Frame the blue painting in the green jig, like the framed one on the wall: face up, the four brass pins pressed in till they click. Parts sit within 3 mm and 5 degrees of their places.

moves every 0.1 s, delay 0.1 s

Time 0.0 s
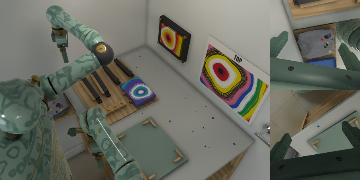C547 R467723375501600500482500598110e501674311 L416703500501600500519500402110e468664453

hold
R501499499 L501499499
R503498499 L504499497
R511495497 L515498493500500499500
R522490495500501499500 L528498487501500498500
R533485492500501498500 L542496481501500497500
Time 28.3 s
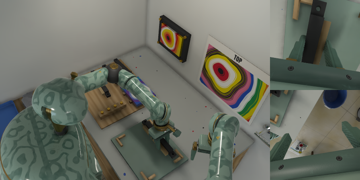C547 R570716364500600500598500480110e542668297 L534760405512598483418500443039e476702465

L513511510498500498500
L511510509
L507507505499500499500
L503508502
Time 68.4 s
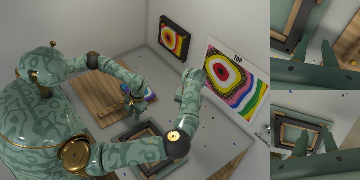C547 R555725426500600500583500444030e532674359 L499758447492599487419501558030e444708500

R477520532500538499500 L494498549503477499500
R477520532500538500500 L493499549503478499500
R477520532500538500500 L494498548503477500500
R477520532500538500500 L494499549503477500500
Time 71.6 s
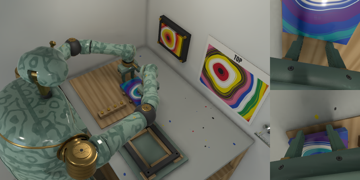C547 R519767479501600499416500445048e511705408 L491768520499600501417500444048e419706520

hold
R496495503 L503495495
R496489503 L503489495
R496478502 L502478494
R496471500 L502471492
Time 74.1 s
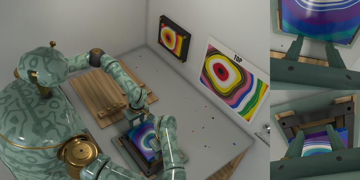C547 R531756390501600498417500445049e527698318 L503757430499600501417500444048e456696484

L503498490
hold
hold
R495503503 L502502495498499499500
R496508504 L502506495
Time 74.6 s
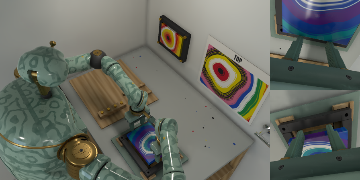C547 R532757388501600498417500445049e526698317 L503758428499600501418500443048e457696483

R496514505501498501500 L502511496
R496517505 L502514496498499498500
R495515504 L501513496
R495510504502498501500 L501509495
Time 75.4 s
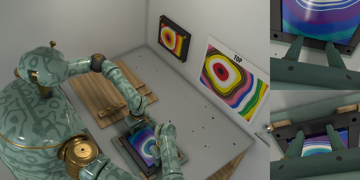C547 R532766389502600498417500444049e526701318 L503766429500600501418500443048e456702483

hold
R496499502 L501499497
R498499500 L499499499
R499499498 L498499501
R500498497 L497499503
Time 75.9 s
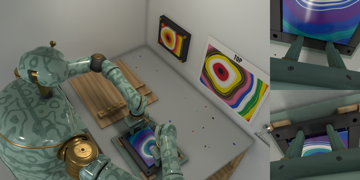C547 R532766388501600499418500443048e526701317 L503766429500600500418500443048e456702484

R501499497
hold
hold
R499499500
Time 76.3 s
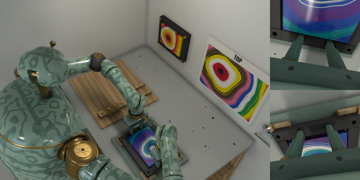C547 R532765388501600499418500443048e526701317 L502765429501600499418500443048e455702485

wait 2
R500491500 L500491500
R499482500 L500482501
R497476503500498500500 L499476503
R494477508500496500500 L498476508
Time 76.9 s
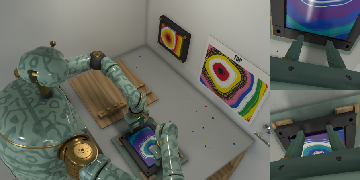C547 R532759388501600499419500442048e526699316 L502759430501600499418500443048e455698486

R488485518500491500500 L497484521
R480495527500485501480 L496494534
R472499539500478501500e515500541 L494498547
R467500547500474500500e516499553 L493499556e474506535
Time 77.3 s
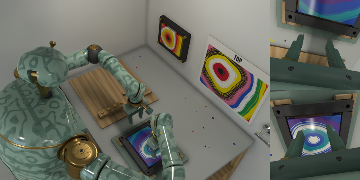C547 R524756399500600499433499426028e531698328 L501755443501600499418500443048e450695495

R463499551500472500500 L492499561
R462500552501472500500 L492500562500500501500
R462500552501471501500 L493499563
R463500552501471501500 L492499563
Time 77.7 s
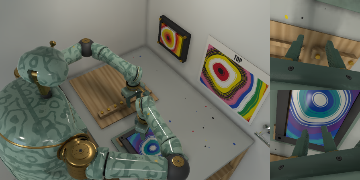C547 R507756424500600499474499403028e535699354 L498755473500600499418500443048e437697509

R463499552501471501500 L492498563
R461500553501471501500 L492498563
R462500552501472500500 L492499562
R463500552501472500500 L493499562
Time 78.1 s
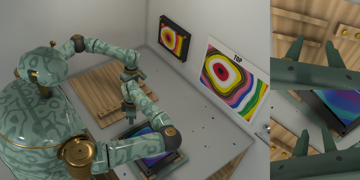C547 R493756444501600499511499401028e529697382 L496755497501600499418500443048e426698517

R464500551501472501500 L493498560
R465500548501473501500 L493498557
R471499540501478501500 L494499548
R479499530501484501500 L496499536
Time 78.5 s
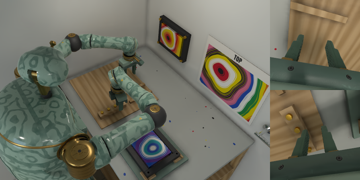C547 R478756465500600499550499413028e517695403 L493754523501600498418500443048e420699520

R487500518501490500500 L498499521
R494500509501495500500 L499499509
L500499503
hold
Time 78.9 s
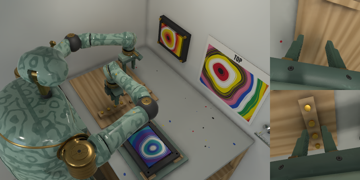C547 R475756469500600499556499417028e512695408 L492754527501600499418500443048e420700520

hold
hold
hold
R499504501
R499509502
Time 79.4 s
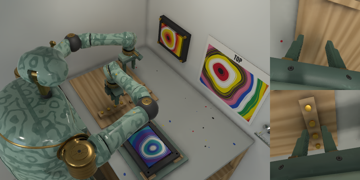C547 R475757469500600500556500417028e512695408 L493754527501600499418500443048e420700520

R498515503
R498518504
R498518503
R499515501
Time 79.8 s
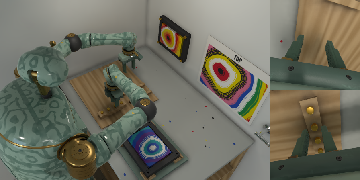C547 R475764471500600499555499417028e510700409 L493754527501600499418500443048e420700520

R499511499
R500508499
hold
R500501500
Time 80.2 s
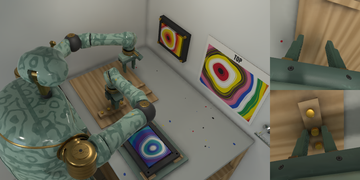C547 R475767471500600500556500417028e510702409 L493754527501600499418500443048e420700520

R499500500501500500472
hold
R500499500500500500500
hold
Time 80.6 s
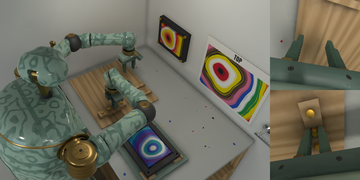C547 R475768471500600500556500417015e510702409 L493754527501600499418500443048e420700520

hold
hold
R500493499
R500486499
R500474499
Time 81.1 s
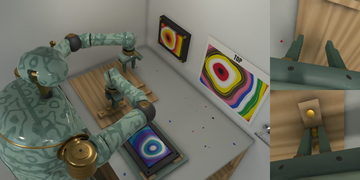C547 R475766471500600500556500417015e511700409 L493754527501600499418500443048e420700520

R502466498
R509472494
R518484488
R531494481
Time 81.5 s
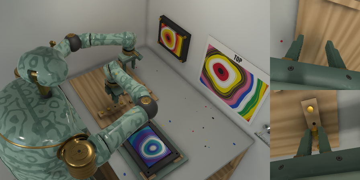C547 R477755469500600500556500417015e514693405 L493754527501600499418500443048e420700520

R543498474
R551500469
R554501466
R554501466
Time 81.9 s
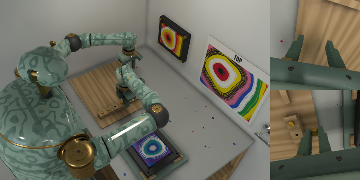C547 R496754458500600500556501417015e526692389 L493754527501600499418500443048e420700520

R552501468
R543500474
R532500480
R520500488
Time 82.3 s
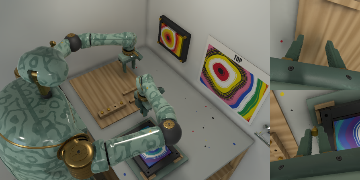C547 R516754445500600500556500417015e532690374 L493754527501600499418500443048e420700520

R510500494
hold
hold
hold
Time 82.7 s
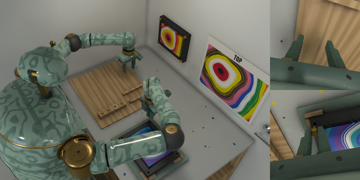C547 R520754443500600500556500417015e532690372 L493754527501600499418500443048e420700520

R499504499
R499508499
R499511500
R499512500
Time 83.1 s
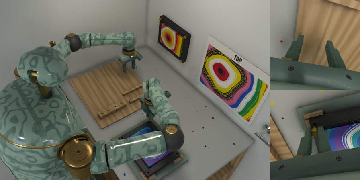C547 R520758443500600500556500417015e532692372 L493754527501600499418500443048e420700520

R499514500
R499515499
R500514500
R500515500
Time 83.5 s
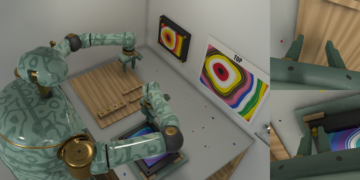C547 R520763443500600500555500417015e532695373 L493754527501600499418500443048e420700520

R500514500
R499514499
R499512499
hold
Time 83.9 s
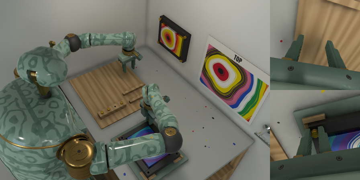C547 R520765443500600500555500417015e532697373 L492754527501600499418500443048e420700520

hold
R500504499
R500500499500500501510
R499500499500500501507
R499499499500500500500
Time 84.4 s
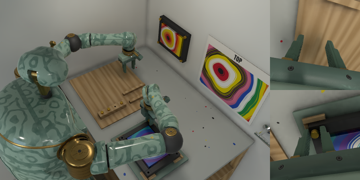C547 R520765443500600500555500417025e532697373 L493754527501600499418500443048e420700520

hold
R500498500
R500495500
R500490500
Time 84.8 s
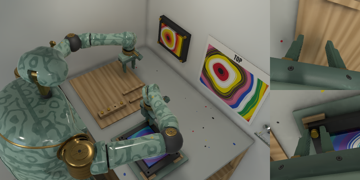C547 R520764443500600500555500417022e532696373 L493754527501600499418500443048e420700520

R500488500
R499488500
R499493499
R500497499
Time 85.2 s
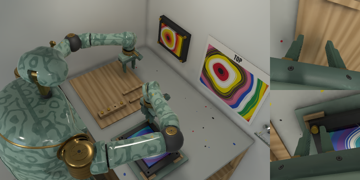C547 R520760443500600500555500417022e532694372 L493754527501600499418500443048e420700520

hold
R500500500500500500478
hold
hold
